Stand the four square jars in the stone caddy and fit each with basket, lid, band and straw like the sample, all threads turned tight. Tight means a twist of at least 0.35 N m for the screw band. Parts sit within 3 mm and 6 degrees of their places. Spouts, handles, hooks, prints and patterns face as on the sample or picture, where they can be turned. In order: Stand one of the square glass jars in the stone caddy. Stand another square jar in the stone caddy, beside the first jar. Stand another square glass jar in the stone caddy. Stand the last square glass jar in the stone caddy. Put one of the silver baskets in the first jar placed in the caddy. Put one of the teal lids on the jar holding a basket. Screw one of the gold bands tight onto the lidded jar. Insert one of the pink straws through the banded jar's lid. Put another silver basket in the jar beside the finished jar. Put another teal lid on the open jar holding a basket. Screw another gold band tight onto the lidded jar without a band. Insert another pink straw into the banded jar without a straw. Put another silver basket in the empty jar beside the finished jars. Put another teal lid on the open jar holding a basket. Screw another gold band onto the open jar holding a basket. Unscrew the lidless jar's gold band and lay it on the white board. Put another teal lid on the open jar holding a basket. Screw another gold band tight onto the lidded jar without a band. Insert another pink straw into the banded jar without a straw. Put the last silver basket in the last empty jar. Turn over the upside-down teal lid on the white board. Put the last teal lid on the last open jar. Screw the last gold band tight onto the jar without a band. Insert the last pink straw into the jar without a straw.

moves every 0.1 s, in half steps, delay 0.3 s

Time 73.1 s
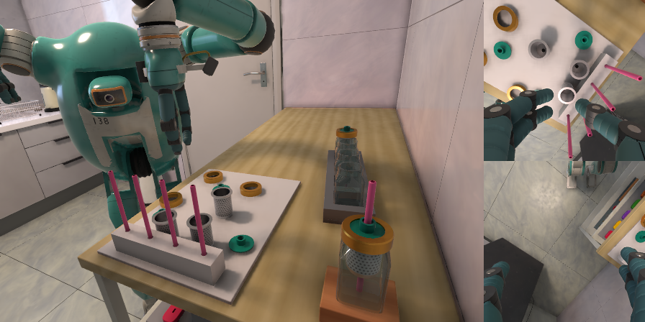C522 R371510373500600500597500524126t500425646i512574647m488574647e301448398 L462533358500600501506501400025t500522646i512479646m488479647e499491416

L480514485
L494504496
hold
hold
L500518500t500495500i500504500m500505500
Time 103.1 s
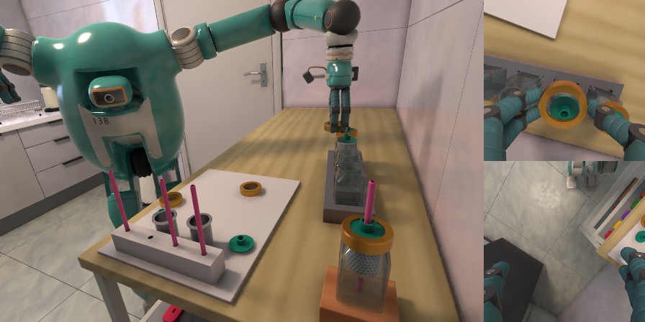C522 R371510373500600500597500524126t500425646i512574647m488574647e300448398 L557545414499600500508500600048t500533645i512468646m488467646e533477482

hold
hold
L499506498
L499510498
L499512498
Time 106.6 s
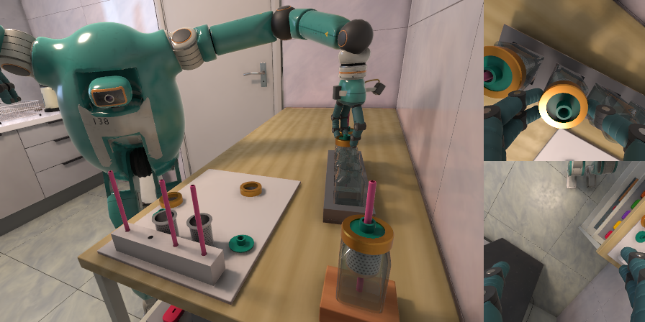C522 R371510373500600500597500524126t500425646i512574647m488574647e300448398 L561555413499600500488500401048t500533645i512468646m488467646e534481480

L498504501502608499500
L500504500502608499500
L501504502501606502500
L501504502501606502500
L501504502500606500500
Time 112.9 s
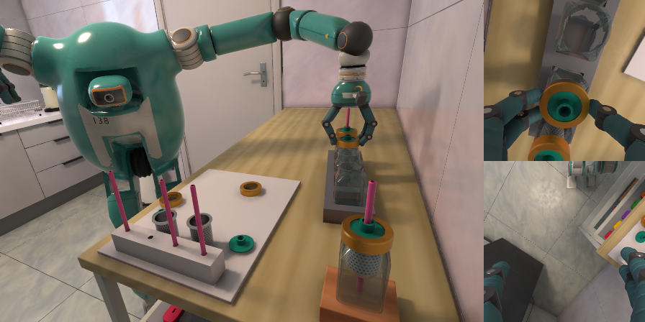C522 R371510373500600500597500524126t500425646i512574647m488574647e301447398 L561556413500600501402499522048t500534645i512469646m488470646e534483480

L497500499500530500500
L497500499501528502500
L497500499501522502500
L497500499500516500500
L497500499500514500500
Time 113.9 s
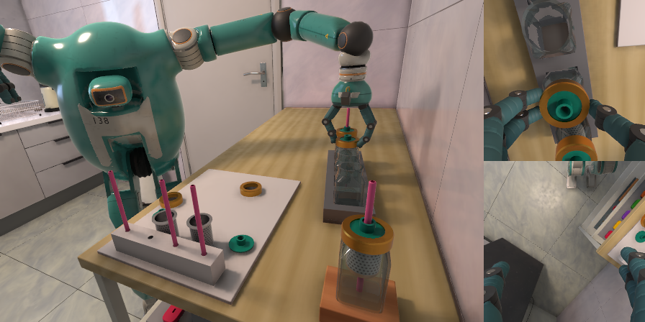C522 R371510373500600500597500524126t500425646i512574647m488574647e300447398 L561556413500600500416500554048t500534645i512469646m488470646e534483481

hold
L500500500500500500500t500478494i500518496m500518496
Lt500491499i500507499m500507499
Lt500501500i500499500m500499500
L500496500t500502500i500498500m500498500
L498478501t500503500i500497500m500497500
L500462500t500503500i500497500m500497500
L500470500t500503500i500497500m500497500
Lt500501500i500497500m500496500
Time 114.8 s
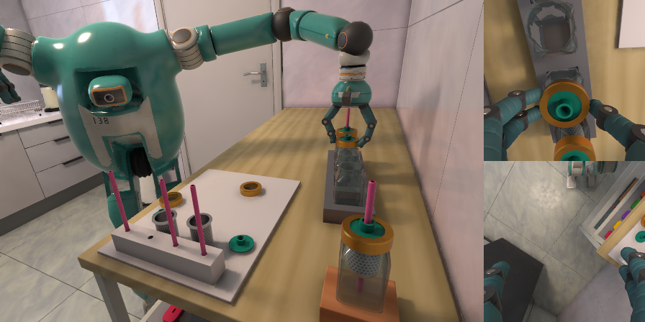C522 R371510373500600500597500524126t500425646i512574647m488574647e301447398 L561556413500600500415499553053t500536645i512466647m488468646e534482481

L500500500
hold
L497496499t500496500i500504500m500504500
L489482493500498500500t500488500i500512500m500512500
L475466483500492500500t500488500i500512500m500512500
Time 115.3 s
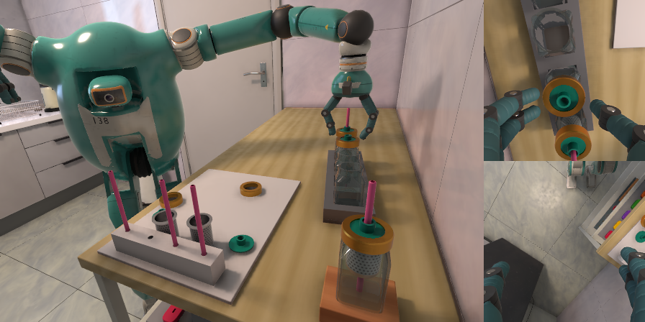C522 R371510373500600500597500524126t500425646i512574647m488574647e301447398 L561551413500600500415500553059t500539645i512463647m488463646e534481481

L451458465500480500500t500488500i500512500m500512500
L428460448500470500500t500497499i500503499m500503499
L412468436500462500500t500488497i500509498m500509498
L404474432500456500500t500498500i500502500m500502500
L399478430501456502500t500489497i500509498m500508498
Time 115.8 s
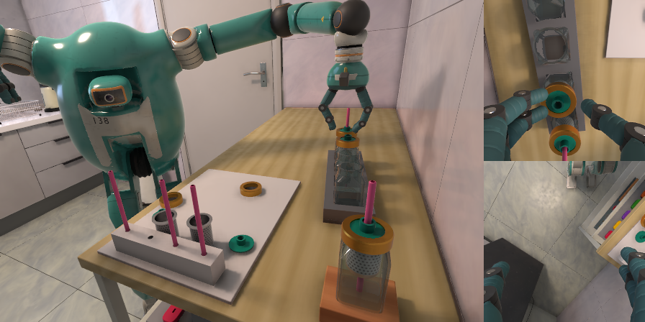C522 R371510373500600500597500524126t500425646i512574647m488574647e301447398 L553544408500600500410500544033t500525645i512476647m488476647e534480478

L399482430501456502500t500502502i500500501m500499501
L399488428500454500500t500495499i500504499m500504499e482510424
L399488428500454500500t500505502i500497501m500497501
L397488428500456500500m500498501
L399492430500456500500i500497501
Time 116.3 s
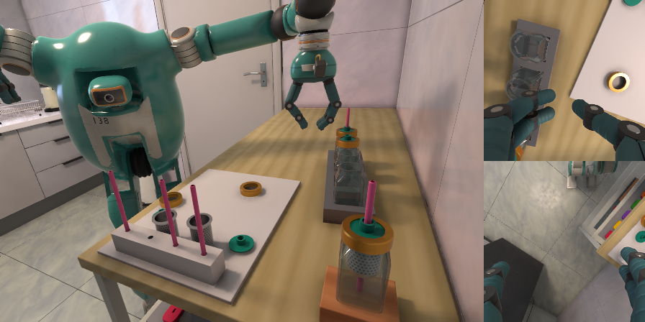C522 R371510373500600500597500524126t500425646i512574647m488574647e301447398 L527537389500600500400500506020t500518644i512482646m488481645e531484461

L401490429500456500500
L399490428501454502500
L399492428498454501500
L399494430498456501500
L397496430498456501500
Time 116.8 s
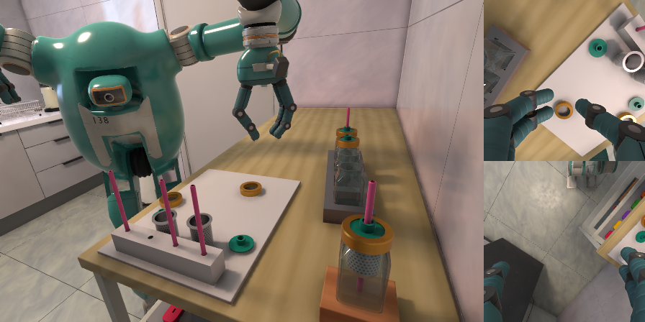C522 R371510373500600500597500524126t500425646i512574647m488574647e301447398 L500534370500600501406501465025t500522645i512479646m488480646e520486438

L399498430500456500500
L409502435500460500500
L423508445500466500500
L443516462498478501500
L462520474497488499500
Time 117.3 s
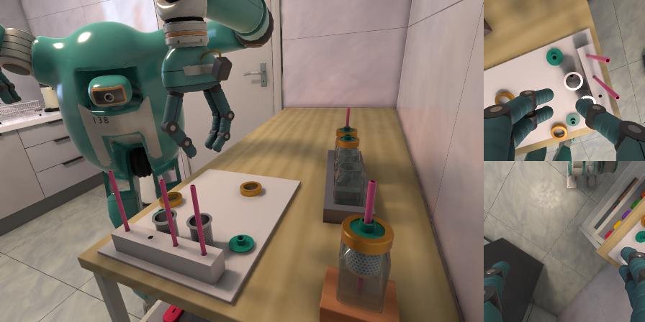C522 R371510373500600500597500524126t500425646i512574647m488574647e301447398 L473533351499600501428501431025t500522645i512479646m488480646e499487417

L484514488
L494506496500498500500
hold
hold
L503516501t500496500i500503500m500504500
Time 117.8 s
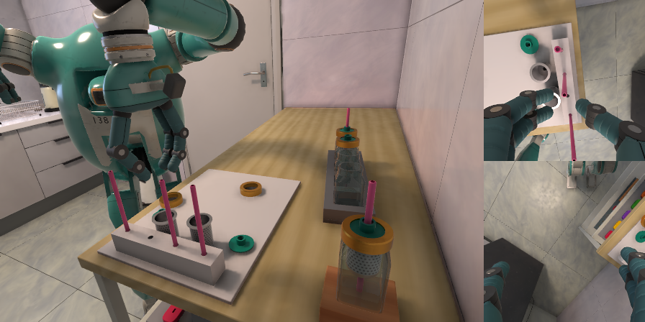C522 R371510373500600500597500524126t500425646i512574647m488574647e301447398 L462537343500600501439501420025t500522645i512479646m488480646e489488411

L503534501498500501500t500495500i500504500
L503540501i500504500m500505500
L500534500t500495500i500504500m500505500
L500526500t500495500i500504500m500505500
L498516501t500495500i500504500m500505500
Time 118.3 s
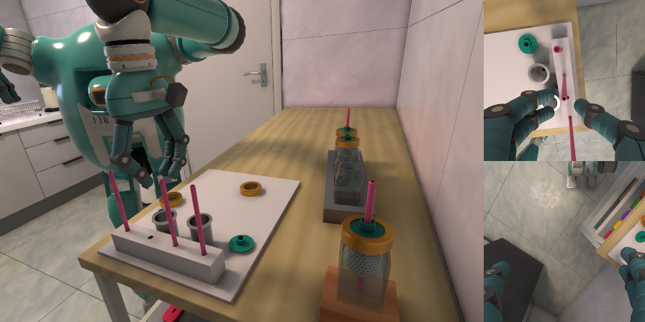C522 R371510373500600500597500524126t500425646i512574647m488574647e301447398 L462542343500600500440500420019t500518645i512482646m488483646e490491412

L500506500t500495500i500504500m500505500
Lt500495500i500504500m500505500
Lt500495500i500504500m500505500
Lt500495500i500505500m500505500
Lt500499500i500501500m500502500
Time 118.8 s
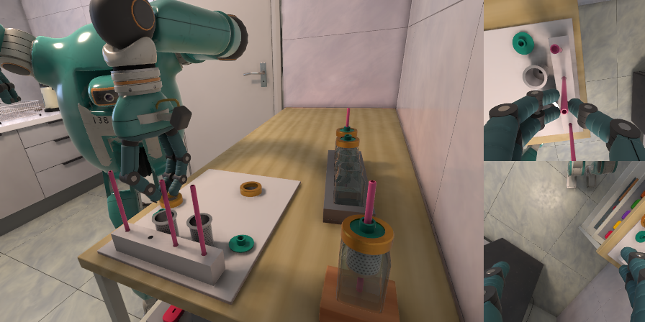C522 R371510373500600500597500524126t500425646i512574647m488574647e301447398 L462546343499600500440500420006t500511645i512488646m488489647e490493412

Lt500498499i500502499m500501499
Lt500495497i500505498m500503498
hold
L500496500t500494498i500506498m500503499
L500476500
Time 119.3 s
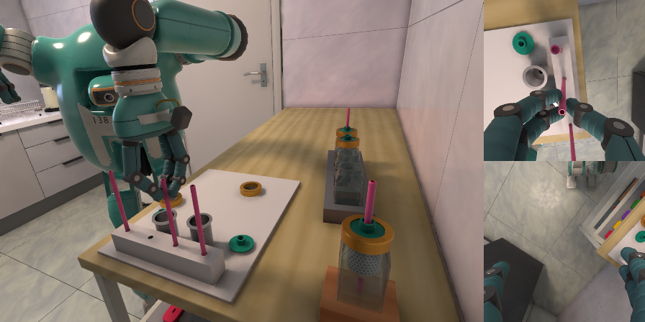C522 R371510373500600500597500524126t500425646i512574647m488574647e301447398 L462546343499600500440500420000t500508646i512489647m488494646e490493412

L501450502
L503420503i500507498
L514402510500498500500i500507497m500502499
L541404529502494499500
L569424549501490497500
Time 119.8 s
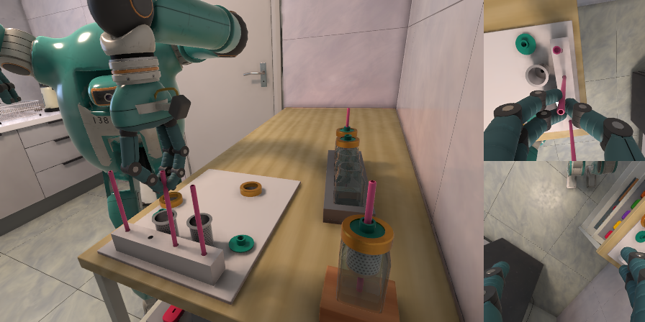C522 R371510373500600500597500524126t500425646i512574647m488574647e301447398 L462539343499600500440500420000t500506645i512489647m488496645e490488412

L592452563501486497500
L601476572502486499500
L604490573502486499500
L604490573503488497500
L604490573503488497500
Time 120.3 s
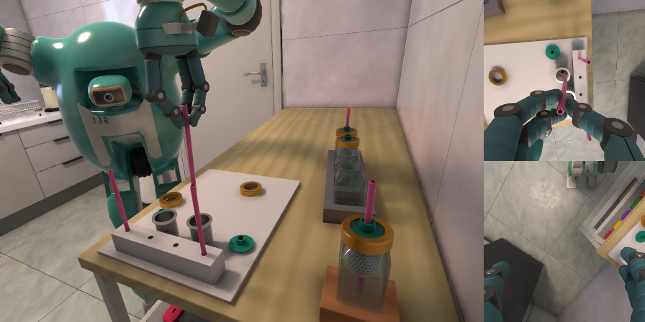C522 R371510373500600500597500524126t500425646i512574647m488574647e301447398 L479519355501600500447501415000t500506645i512490647m488496645e507479424

L602492574501486497500
L604492573501486497500
L604492573504488499500
L604490573504488499500
L603490572501486497500
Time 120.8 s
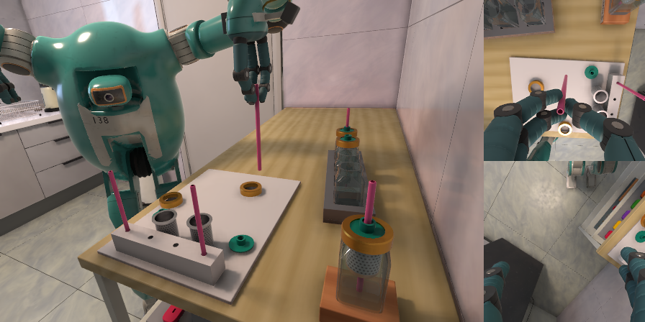C522 R371510373500600500597500524126t500425646i512574647m488574647e301447398 L506517375503600502458503409000t500506645i512490647m488496645e524478446

L601492570501486497500
L596494568501488497500
L587494562501490497500
L581496556503490497500
L570498549502490499500
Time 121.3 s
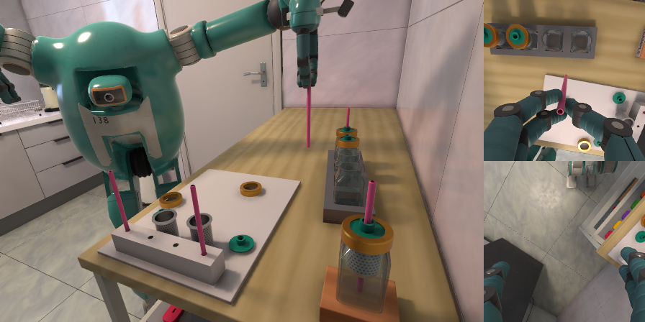C522 R371510373500600500597500524126t500425646i512574647m488574647e301447398 L534515395504600504469505405000t500506645i512490647m488496645e531475466

L560500543502492499500
L552500538501494497500
L543502530501496497500
L533506523
L522508516500498500500
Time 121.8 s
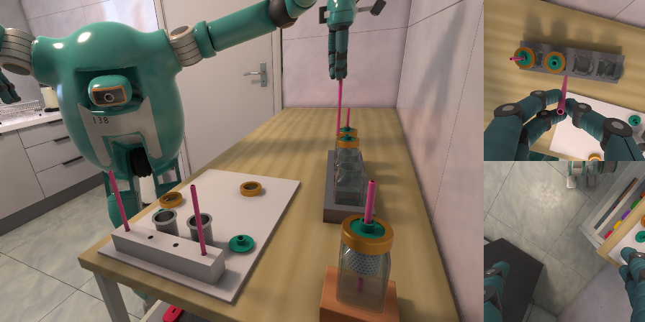C522 R371510373500600500597500524126t500425646i512574647m488574647e301447398 L553514408505600505477506403000t500506645i512490647m488496645e532473476

L511506509
hold
hold
hold
L499502496
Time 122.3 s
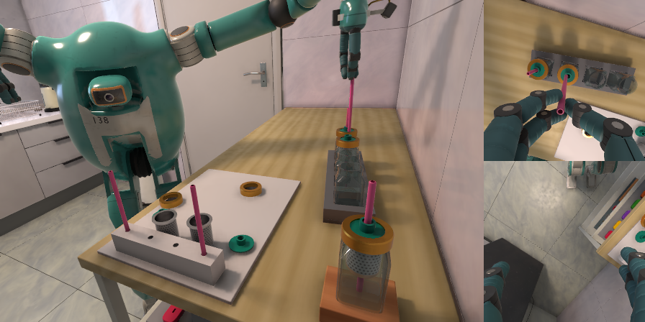C522 R371510373500600500597500524126t500425646i512574647m488574647e301447398 L560515413505600506479506402000t500506645i512490647m488496645e532473478

L501504496499500503500
L501506496497500505500
L499506498
L500510500
L500516500
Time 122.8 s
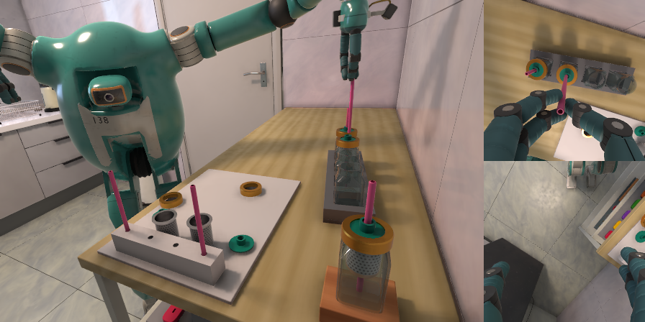C522 R371510373500600500597500524126t500425646i512574647m488574647e301447398 L560516412503600505479505402000t500506645i512490647m488496645e532474478

L500524500
L500532500
L500544500e502502508
L500556500e502502506
L500560500
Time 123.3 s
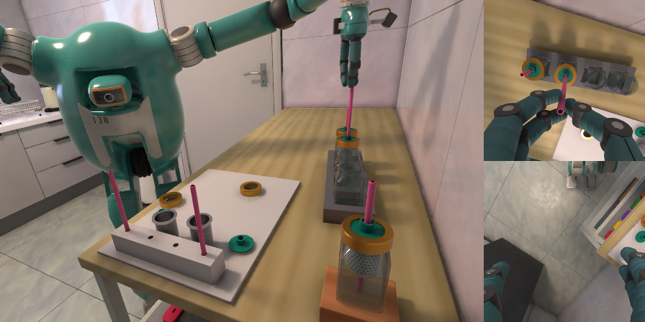C522 R371510373500600500597500524126t500425646i512574647m488574647e301447398 L559521412503600504479505402000t500506645i512490647m488496645e533475479

L500560500
L500560500
L500556500
L500544500
L500530500
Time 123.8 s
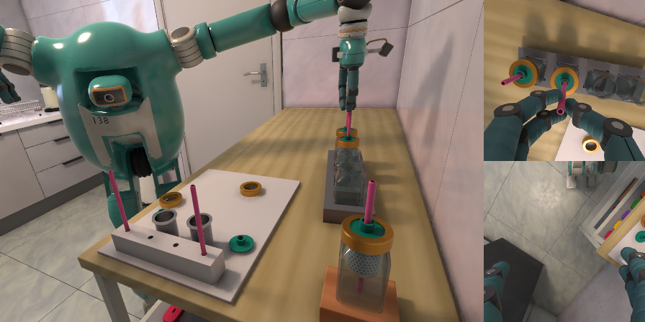C522 R371510373500600500597500524126t500425646i512574647m488574647e300447398 L559537412503600505479505402000t500506645i512490647m488496645e533477480

L500516500
L500508500
L500504500
hold
hold
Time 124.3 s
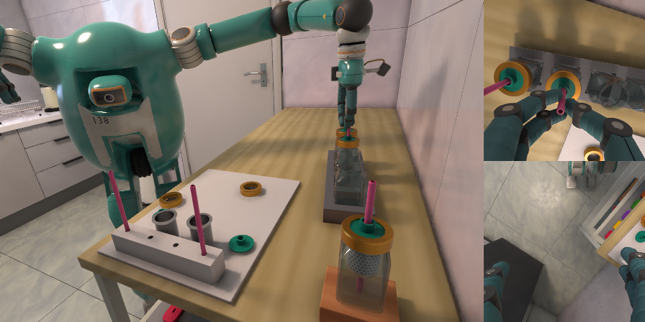C522 R371510373500600500597500524126t500425646i512574647m488574647e301447398 L560545412503600504479505402000t500506645i512490647m488496645e534479479

hold
L500500500500498500500t500498499i500504499m500501500
Lt500499500i500501500m500501500
Lt500502500i500498500m500498500
L500496500t500503500i500497500m500497500
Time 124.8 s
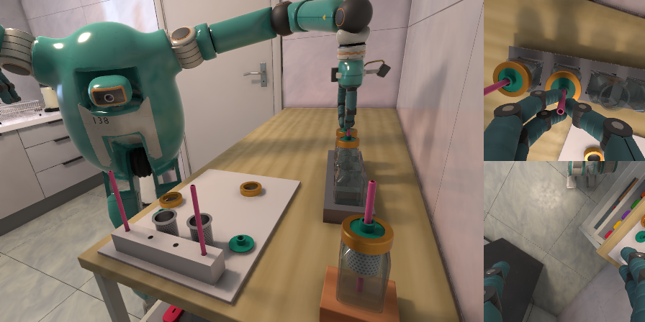C522 R371510373500600500597500524126t500425646i512574647m488574647e301447398 L560545412503600504479505402000t500507645i512490647m488496645e534479479

L500476500500502500500t500504500i500496500m500495500
L497452499500500500500t500509500i500493500m500491501
L483430493500494500500t500516500i500485500m500483501
L465420482500488500500t500523500i500479500m500476501
L434438465500482500500t500522500i500479500m500476501
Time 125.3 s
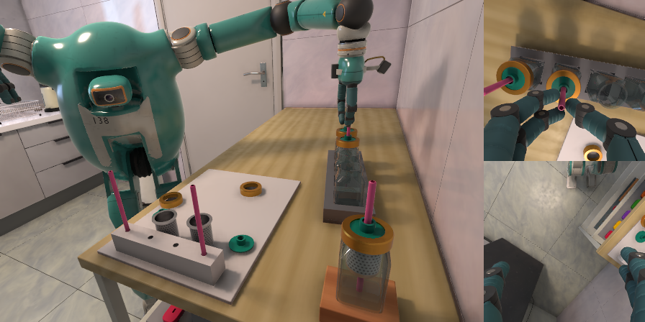C522 R371510373500600500597500524126t500425646i512574647m488574647e301447398 L559540412503600504479505402007t500512646i512485647m488491646e533478480

L406470451500474500500i500488499m500483500
L394498444499470503500
L392512445499470503500
L392524445498470501500e493514447
L394530446498470501500e490514444
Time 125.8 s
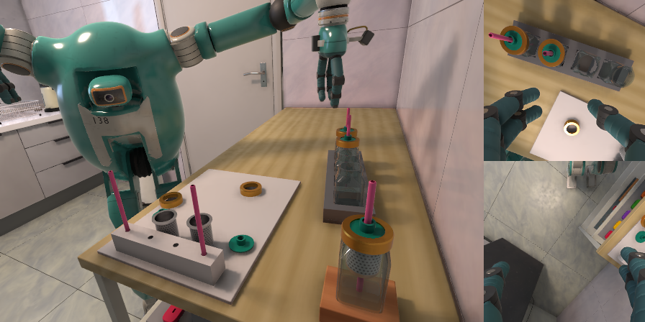C522 R371510373500600500597500524126t500425646i512574647m488574647e301447398 L540527402502600504498504400058t500538646i512463647m488464647e533476474

L396536445499470503500e487516441
L397538447499470503500e483520434
L397540447498470501500e480528431
L397538447498470501500
L395540448498470501500
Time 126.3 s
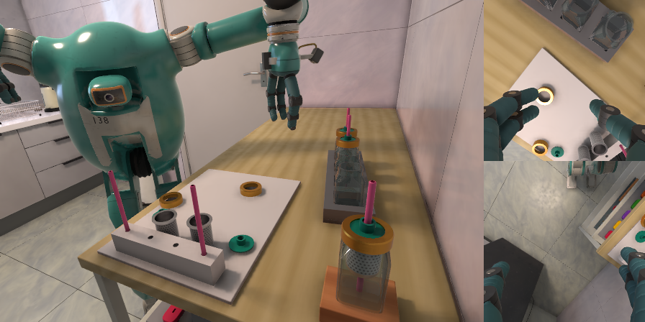C522 R371510373500600500597500524126t500425646i512574647m488574647e301447398 L512536388500600504526504403059t500539646i512462646m488462647e530481458

L396538445498470501500
L397540447498470501500
L397542447497468499500
L399544449497470499500
L402546450498470501500
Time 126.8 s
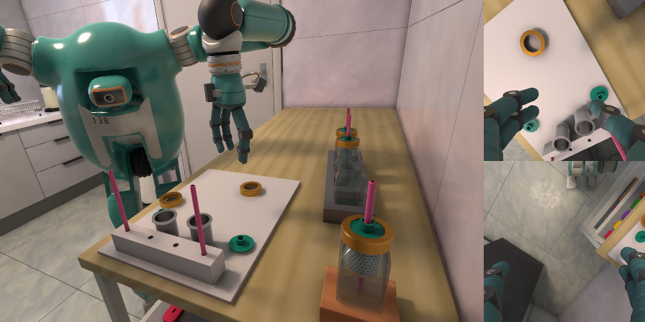C522 R371510373500600500597500524126t500425646i512574647m488574647e301447398 L484546373500600503551502414059t500539646i512462646m488462647e520489437

L411546453496474501500
L426544461497478499500
L447540473498484501500
L467534483498492501500
L485522494
